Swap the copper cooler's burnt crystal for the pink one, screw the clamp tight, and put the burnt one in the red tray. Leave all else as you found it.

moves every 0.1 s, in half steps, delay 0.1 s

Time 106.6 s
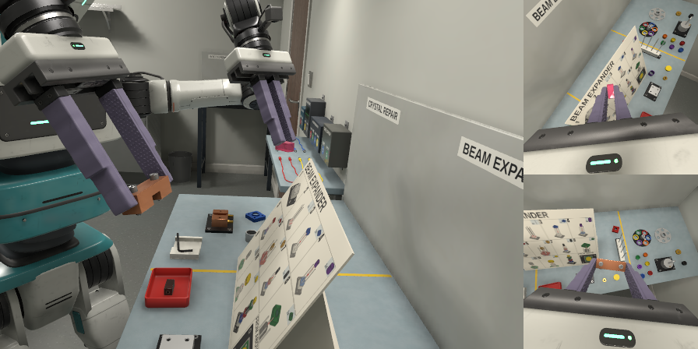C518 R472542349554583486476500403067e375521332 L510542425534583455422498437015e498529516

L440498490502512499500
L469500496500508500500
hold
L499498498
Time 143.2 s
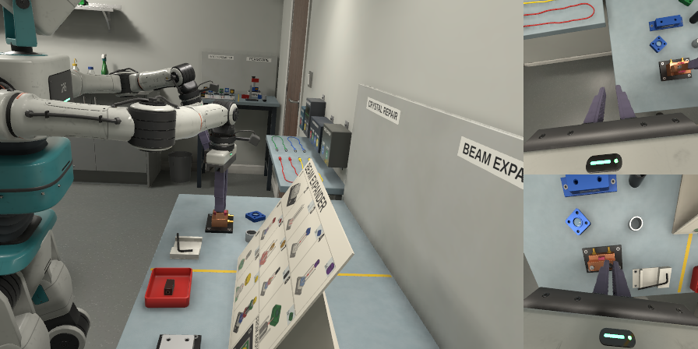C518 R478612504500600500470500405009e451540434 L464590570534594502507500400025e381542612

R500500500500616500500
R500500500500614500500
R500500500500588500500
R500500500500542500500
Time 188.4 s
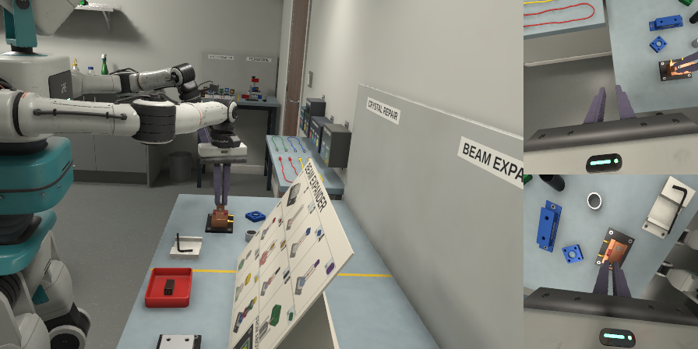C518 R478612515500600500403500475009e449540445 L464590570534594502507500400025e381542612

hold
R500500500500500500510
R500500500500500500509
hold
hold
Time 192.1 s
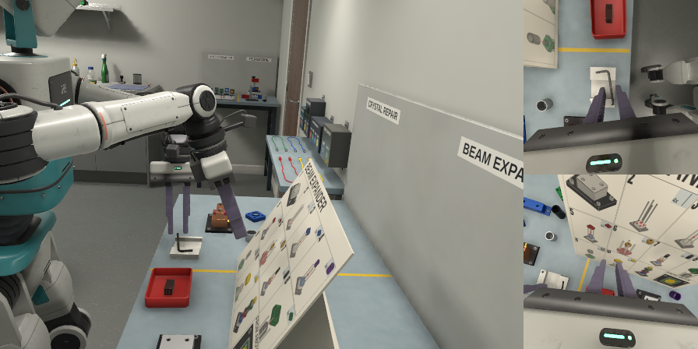C518 R495590428534594507521500402024e425534365 L455616473505597476402500478025e422554558

L500526500
L500518500
L500512500
hold
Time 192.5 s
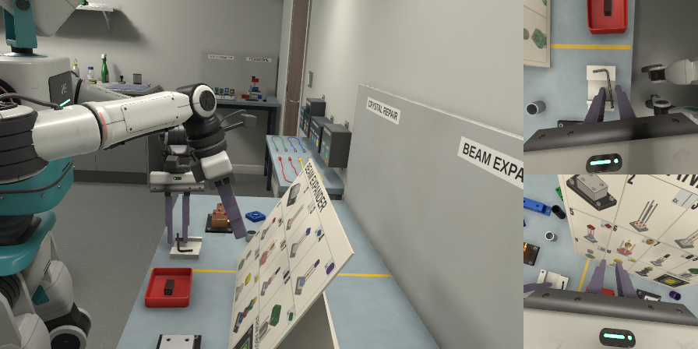C518 R495590428534594507521500402024e425534365 L455622473505597476402500478025e421557558

hold
L500500500500500500476
hold
hold
hold
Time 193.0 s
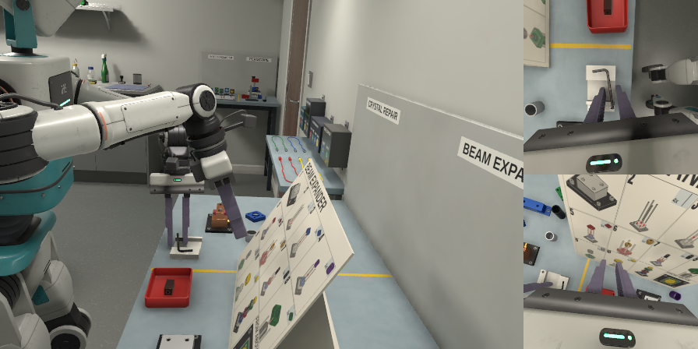C518 R495590428534594507521500402024e425534365 L455623473505597476402500478025e421558558

hold
hold
L500498500
L500494500
L500486500
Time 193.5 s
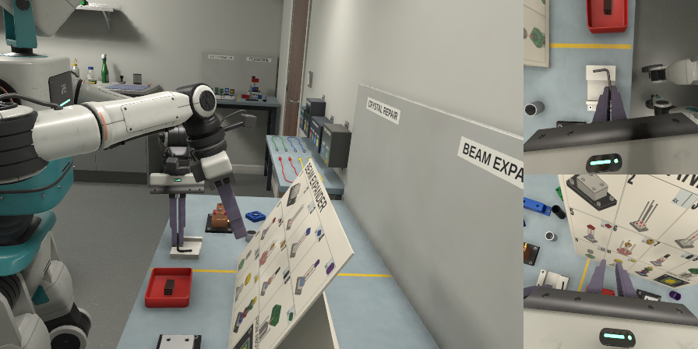C518 R495590428534594507521500402024e425534365 L455623473505597476402500478005e421558558

L500470500
L500454500
L500454500
L500464500
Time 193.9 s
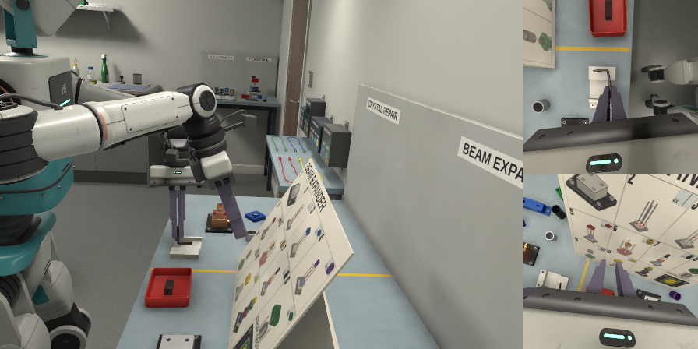C518 R495590428534594507521500402024e425534365 L455616473505597476402500478005e422554558

L500480500
hold
hold
hold
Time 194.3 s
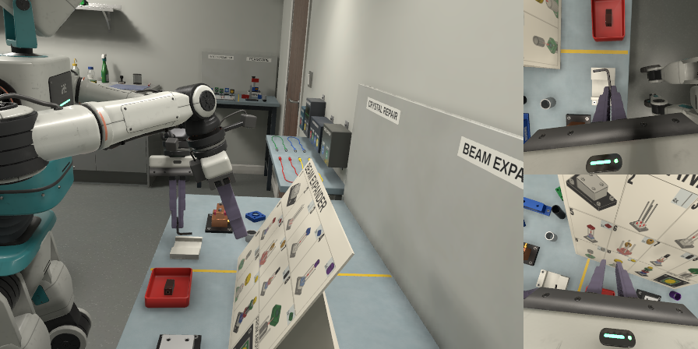C518 R495590428534594507521500402024e425534365 L455611473505597476402500478005e423552558

R494494515496478501500e501488502 L504492512490500497500
R487486532494454502500e509490508 L508482524478500494500
R478476554491428502500e512490513 L512472539465500494500
R472472569488406501500 L514466549455500494500
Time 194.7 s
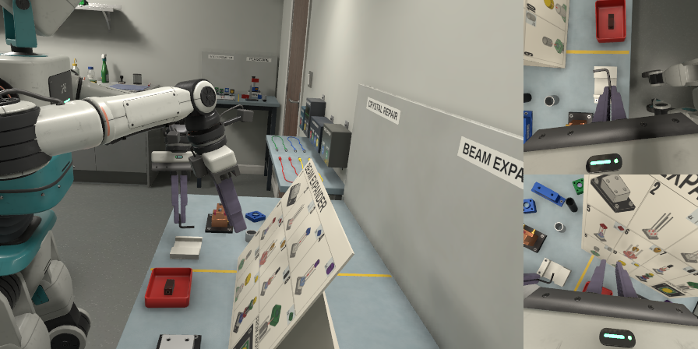C518 R493588433530595512544497410024e426532366 L456609476508593465402500478005e420553565

R470468573489396496500 L516460555451500492500
R471466574494394492500 L516456555450500490500
R470468573497394490500 L515456556450502490500
R470468573498394487500 L516456558452502489500
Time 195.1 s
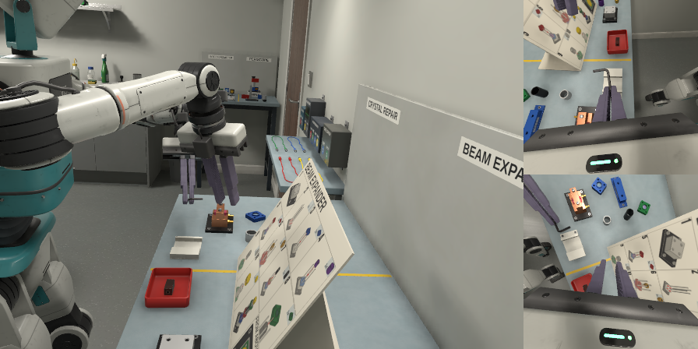C518 R486581449520595526594489468024e430530371 L460600489514574434402499479005e405563588

R470468573501394482500e522492526 L516454558452500489500
R468468574506396478500 L516456558453500490500
R470466573509396476500 L513464548461500492500
R471468572511398472500 L510474533472500493500
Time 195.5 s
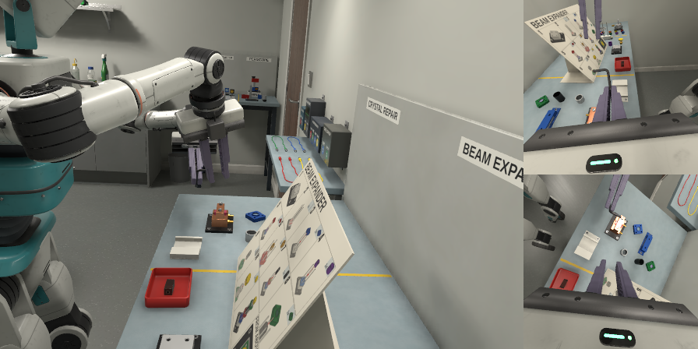C518 R479574466507592539586475545024e435529377 L463590502519544412402499479005e388571599

R471466572516400468500 L505488516486500495500
R468466571518402467500
R470468570521406464500
R472478569521414464500e520510533
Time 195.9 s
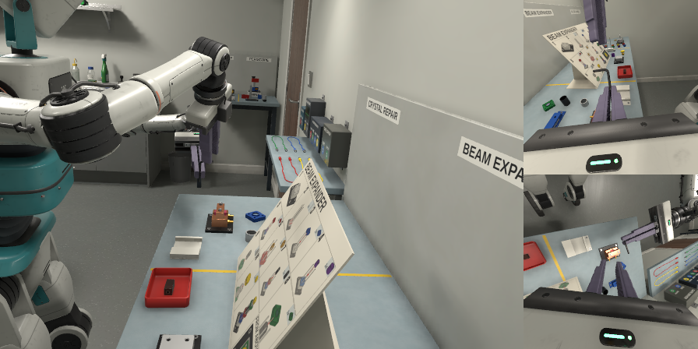C518 R472566482494586550524452584024e441531384 L464587505520536409402500479005e384575600

R479500558516442475500
R485522546509468486500 L500500500
R491532532505486494500
R494526522
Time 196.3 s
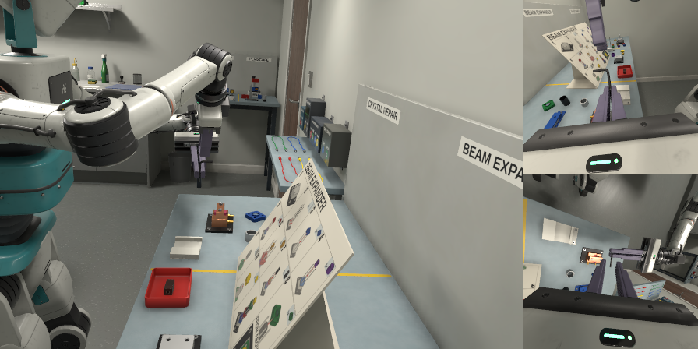C518 R468567494487582556483443580024e445534391 L464587505520536409402500479005e384574600

R497516510
hold
hold
hold
R499506506
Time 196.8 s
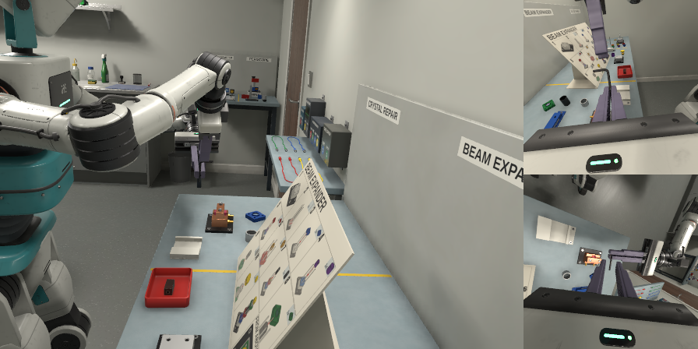C518 R467570496487582556482442580024e445536392 L464587505520536409402500479005e384574600

R498516511
R496526518
R495532524
R496530521
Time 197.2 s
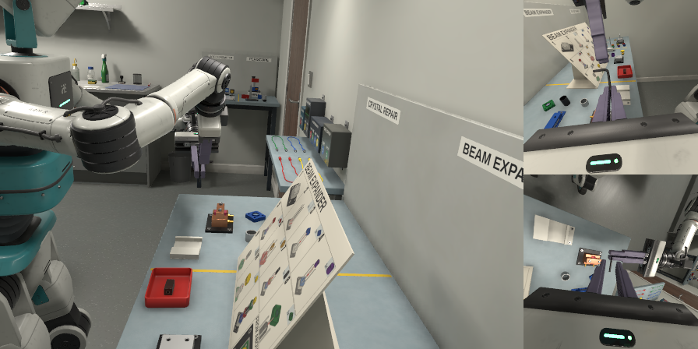C518 R467573498487582556482442580024e446538394 L464587505520536409402500479005e384574600

R496522515
R497516510
R499510506500500500476
hold
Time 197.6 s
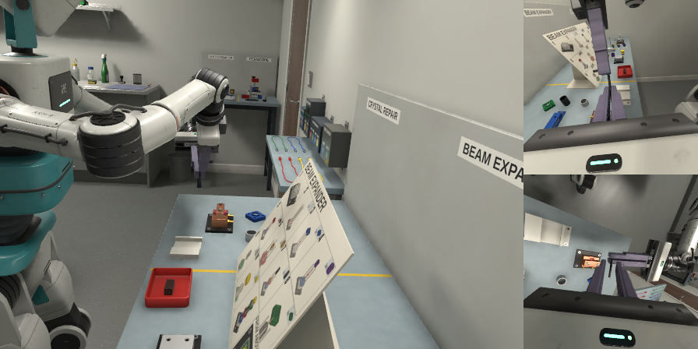C518 R466579501487582556482442580024e447540396 L464587505520536409402500479005e384574600

R501500502
hold
hold
hold
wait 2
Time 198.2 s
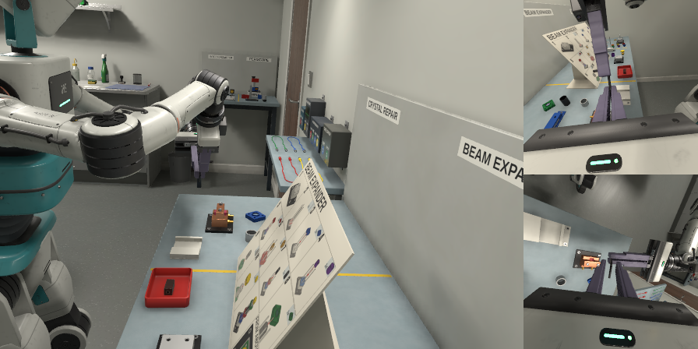C518 R466579502487582556482442580024e447540396 L464587505520536409402500479005e384574600

hold
hold
L500500500500500500520
hold
hold
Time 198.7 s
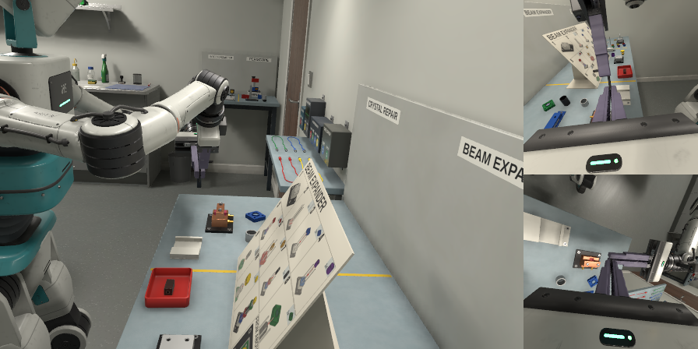C518 R466579502487582556482442580004e447540396 L464587505520536409402500479005e384574600

hold
L500498503
L497494512
L493490530501500502500
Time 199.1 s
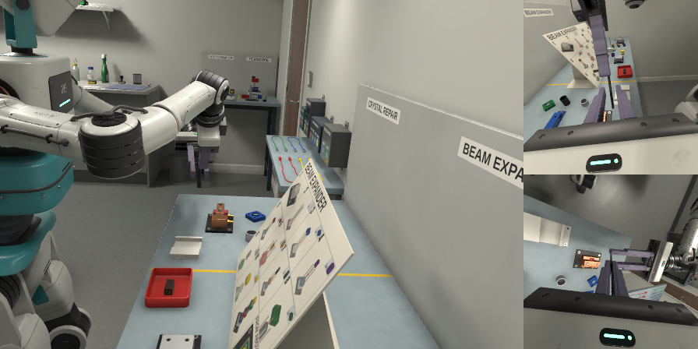C518 R466579502487582556482442580004e447540396 L464587506520536409402500479025e384574600

L488488554504500502500
R500500500497502500500 L484488575511500502500
R507502502491508502500 L479498596524500505500
R514504505481516504500 L477508610533502508500
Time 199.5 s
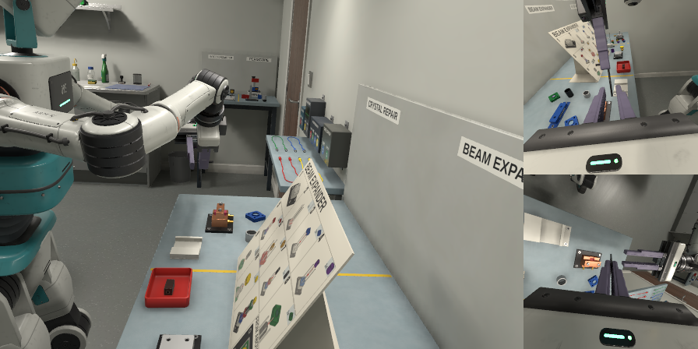C518 R466579502488583555484444581004e447540396 L461585519520542411402500478025e379570605

R523506508468526507500 L476512618539502508500
R530508510459534508500 L475514616539500508500
R533508510453540508500 L479512596532500509500
R534506509452544503500 L486508568522500506500
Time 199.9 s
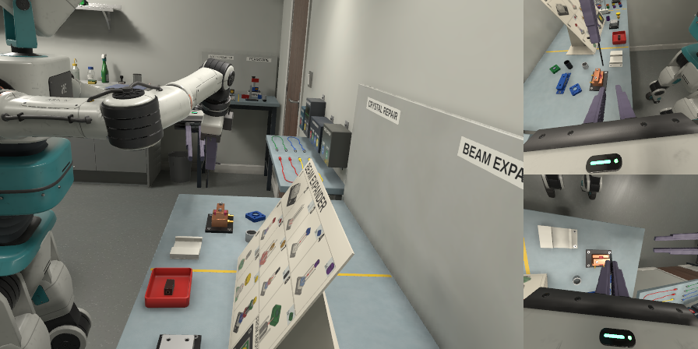C518 R472581504492594534506467594004e450533409 L455587544516566427402500479025e374559612

R533506510456542498500 L494504535512500503500
R529508508462538496500
R521518504474526495500
R512528503486514495500
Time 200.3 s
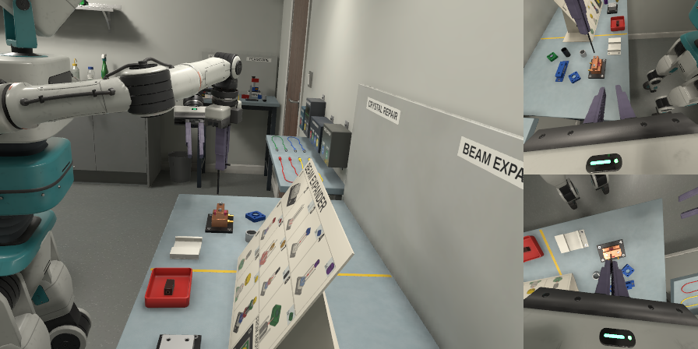C518 R479583506498600504535497594004e450524433 L454588551515572432402500479025e372556613

R506528501496506498500
R502520499
R500510500
hold
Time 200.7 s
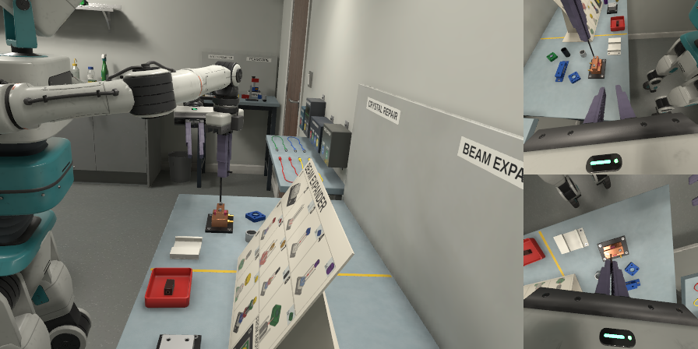C518 R480588506500600500538500592004e450525437 L454588551515572432402500479025e373556613

hold
R501504492
R501510484
R501512484
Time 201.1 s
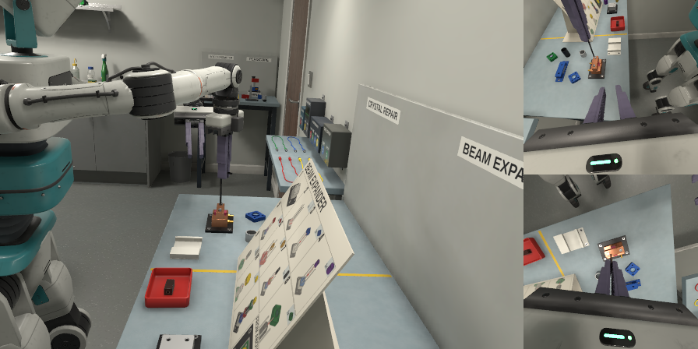C518 R480589505500600500538500592004e450526436 L454588551515572432402500479025e373556613

R501510492
R500510497
R500510500
R500506500
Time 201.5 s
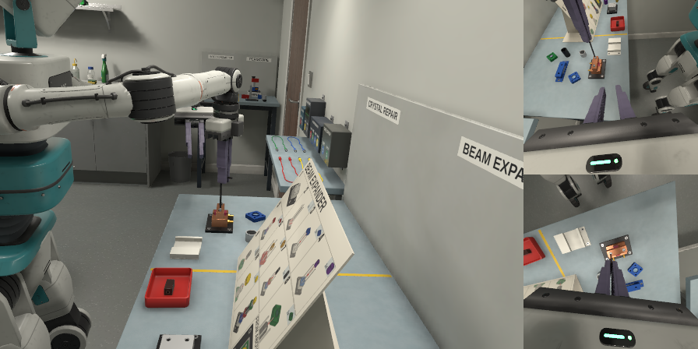C518 R480591503500600500538500592004e451527434 L454588551515572432402500479025e373556613

R500504500
R500504500
R500506500
R500508500
R500510500500504500500
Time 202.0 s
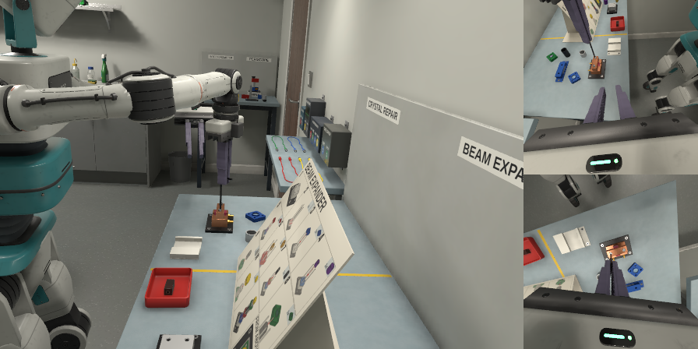C518 R480592503500600500538500592004e451527434 L454588551515572432402500479025e373556613

R499510498498520501500
R499510498498538501500
R498510497500546500500
R498510497500548500500e500494493
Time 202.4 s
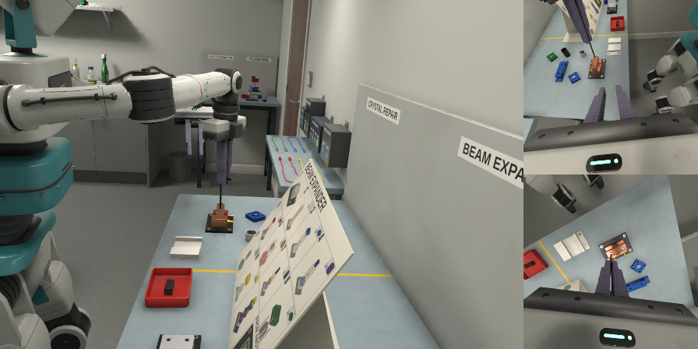C518 R480592503500600500556500583004e451527434 L454588551515572432402500479025e373556613

R498510497498548501500
R498510497498548501500
R499506498500548500500
R499502498500546500500
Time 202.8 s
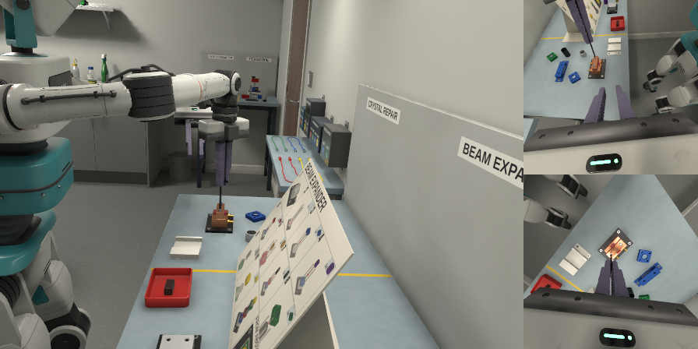C518 R479593502500600500581500558004e451526433 L454588551515572432402500479025e373556613

R500502500500530500500
hold
hold
R500502500500532500500
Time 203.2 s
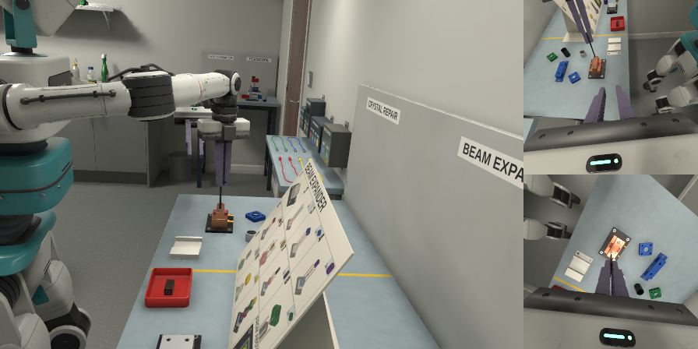C518 R479593502500600500590500544004e451526433 L454588551515572432402500479025e373556613

R497502500500556500500
R498502501500540500500
R500502500502516499500
hold
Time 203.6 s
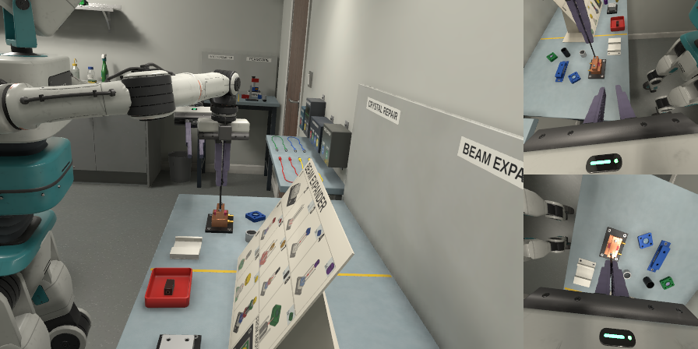C518 R479593502500600500598501520004e451526433 L454588551515572432402500479025e373556613

R501502502500504500500
hold
hold
R501500502500492500500
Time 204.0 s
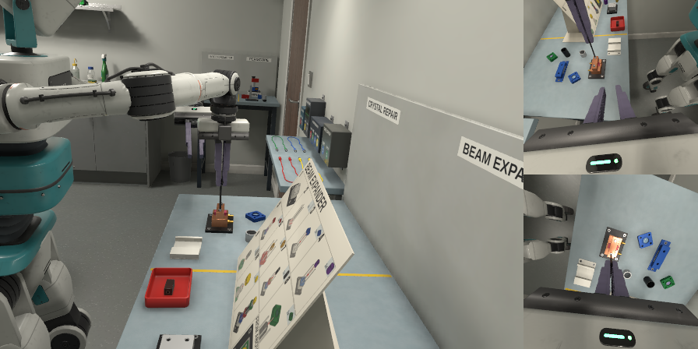C518 R479593502500600500598500520004e451526433 L454588551515572432402500479025e373556613

R503500500500480500500
R501498502502480499500
R501494502502486499500
R501490502500488500500
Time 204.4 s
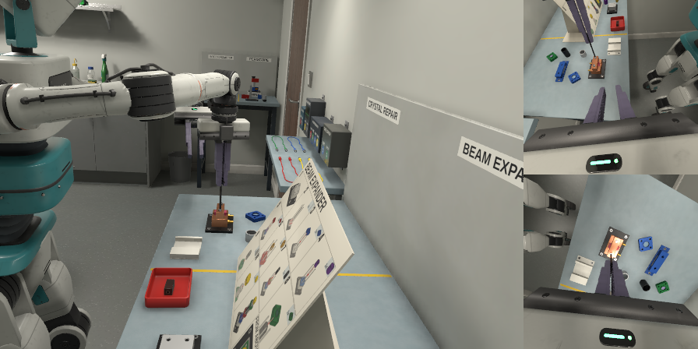C518 R479592502500600500595500531004e451526433 L454588551515572432402500479025e373556613

R501490502500490500500
R500490500
R500488500
R500488503
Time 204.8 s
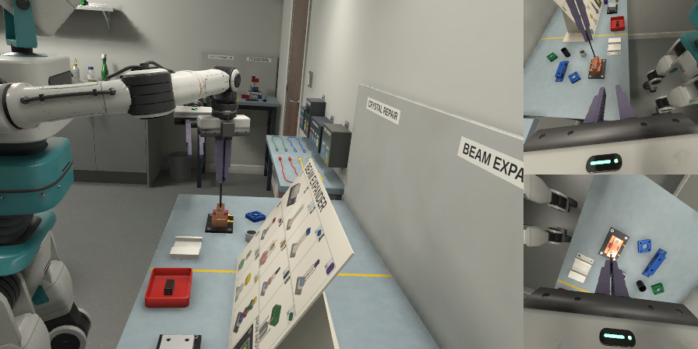C518 R479590502500600500593500536004e450525433 L454588551515572432402500479025e373556613

R500490510
R500494523
R498496534
R498500531
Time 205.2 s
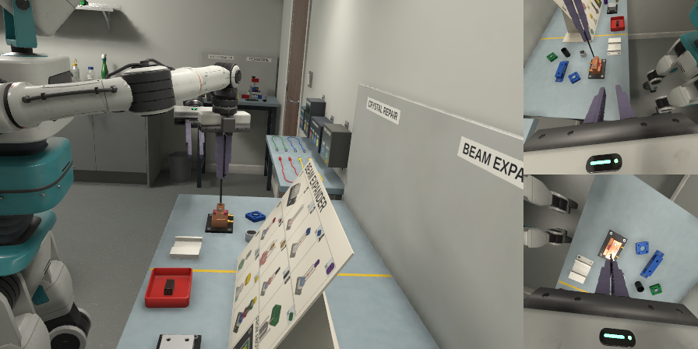C518 R479588506500600500593500536004e450524436 L454588551515572432402500479025e373556613

R500502523
R500502513
hold
hold
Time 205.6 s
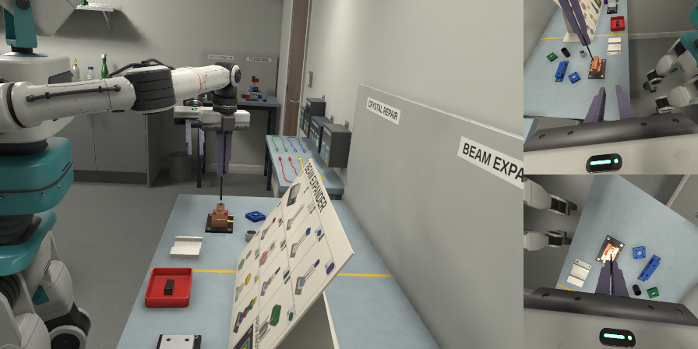C518 R479588510500600500593500536004e449524441 L454588551515572432402500479025e373556613

hold
R500504507
R499508516
R499510516
R500510510
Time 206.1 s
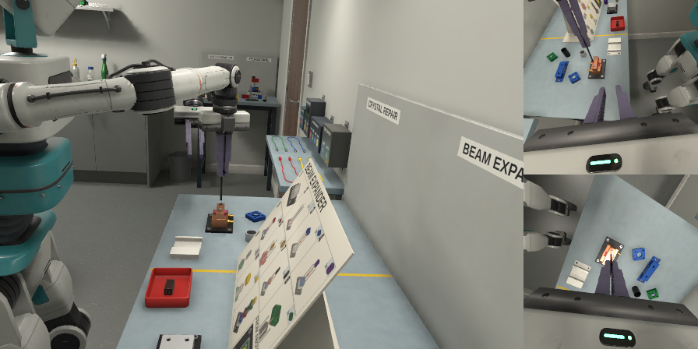C518 R479589512500600500593500536004e449525443 L454588551515572432402500479025e373556613

R500510503
R500508500
R502506499
R500504500
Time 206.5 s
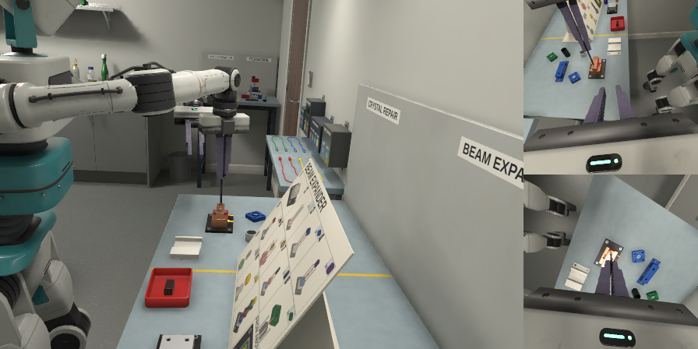C518 R478591513500600500593500536004e448526444 L454588551515572432402500479025e373556613

R500504500
R500504500
R500506500
R500506500500502500500
R500508500500520500500
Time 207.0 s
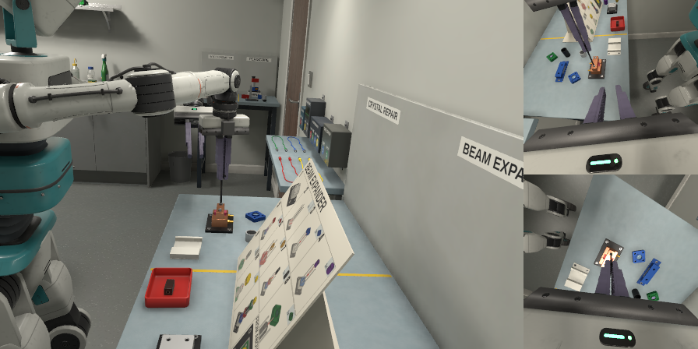C518 R478592513500600500593500536004e448526444 L454588551515572432402500479025e373556613

R500508500500540500500
R497508500500546500500
R497508500500548500500
R498508501500548500500
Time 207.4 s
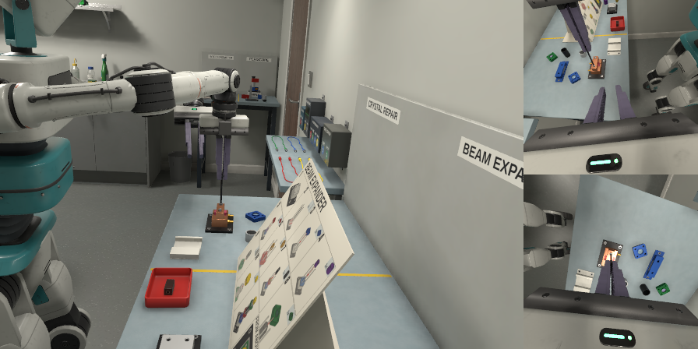C518 R478592513500600500599500513004e449526444 L454588551515572432402500479025e373556613

R498508501500548500500
R498508501500548500500
R498506501500546500500
R498506501500528500500
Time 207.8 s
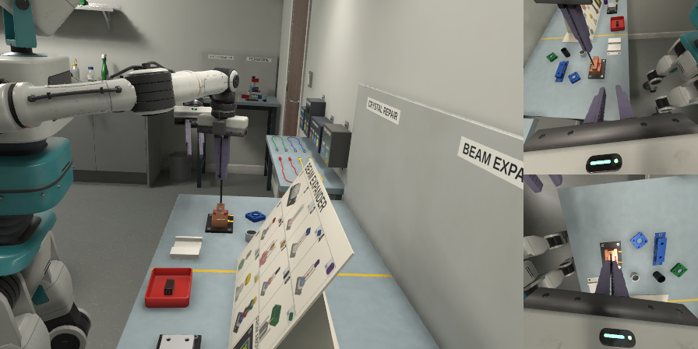C518 R478592513500600500597500477004e448526444 L454588551515572432402500479025e373556613

R500502500500510500500
R500502500
hold
R500502500500504500500
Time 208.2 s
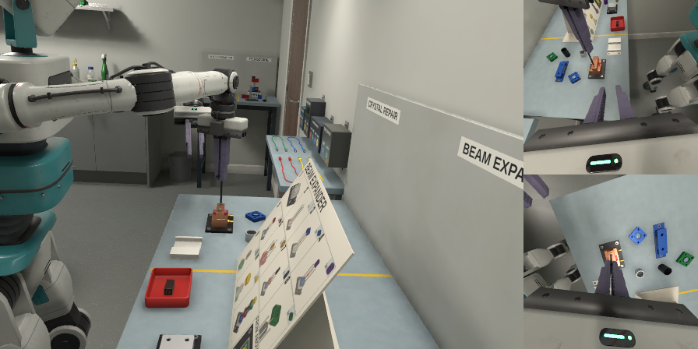C518 R477593513500600500594500465004e449526444 L454588551515572432402500479025e373556613

R498502501500522500500
R498502501500542500500
R497502502500550500500
R500502503500548500500
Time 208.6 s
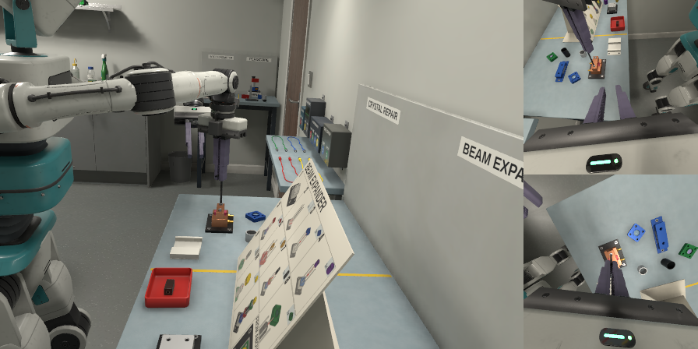C518 R477593513500600500587500451004e449525444 L454588551515572432402500479025e373556613

R500502503500530500500
hold
hold
R500502500500516500500
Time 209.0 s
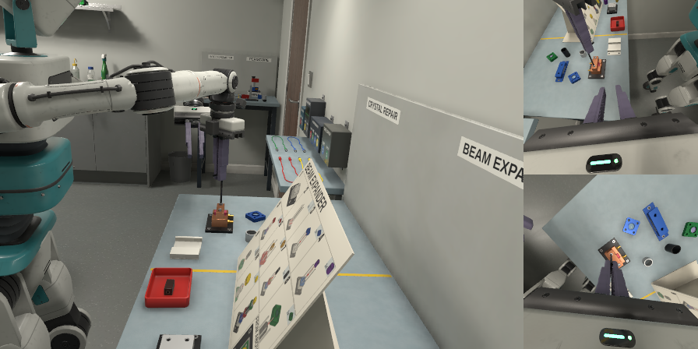C518 R477593513500600500574500433004e448525444 L454588551515572432402500479025e373556613

R500502500500528500500
R500502500500520500500
hold
R501502502500504500500
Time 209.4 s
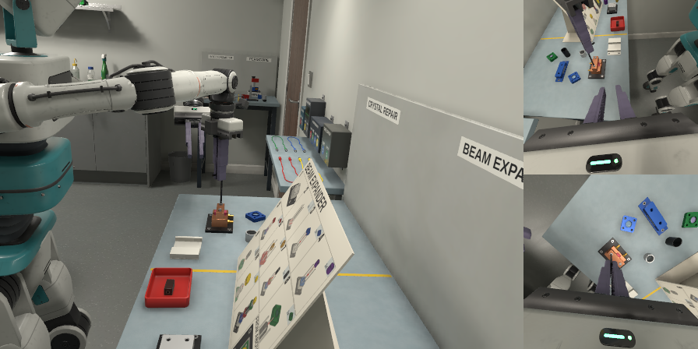C518 R477593514500600500566500425004e448525444 L454588551515572432402500479025e373556613

hold
R500502500500502500500
R502500499500492500500
R502500499500480500500
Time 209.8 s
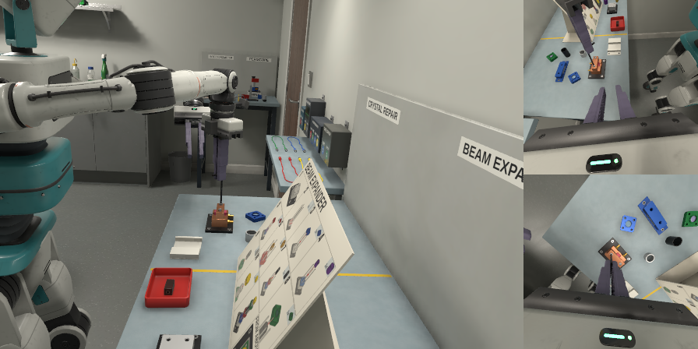C518 R477593514500600500566500425004e448525444 L454588551515572432402500479025e373556613

R502498499500480500500
R500494500500484500500
R500492500500488500500
R500490500499490498500
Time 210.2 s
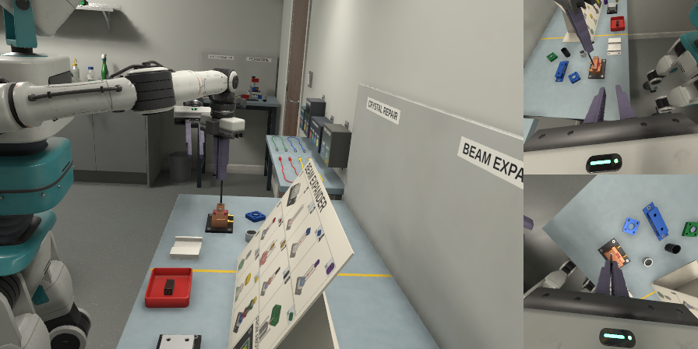C518 R477592513499600500575500434004e448525444 L454588551515572432402500479025e373556613

R500488500
R500486500
R500480500501498502500
R500474500503492500500
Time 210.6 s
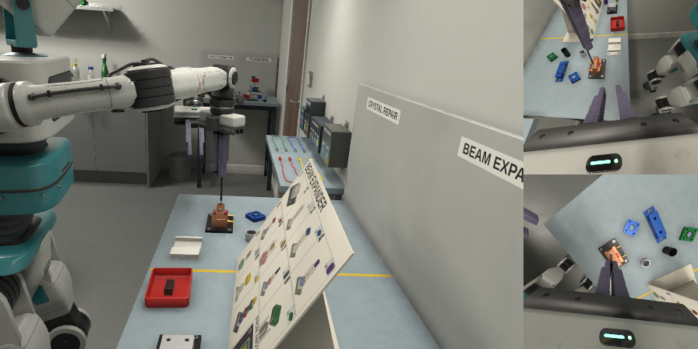C518 R477590513500600499578500438004e448524444 L454588551515572432402500479025e373556613

R496474495507470500500
R490476490514442499500
R488484487522420499500
R486492485525404496500
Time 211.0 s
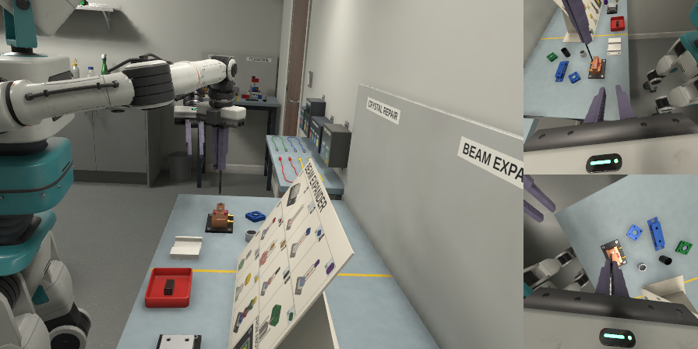C518 R476584512500600506591503458004e449522438 L454588551515572432402500479025e373556613

R485496484527398490500e509520426
R484494482529398486500e504522422 L500500497
R482494483528400481500 L502498483496500498500
R484494485529402476500 L506496465488500497500
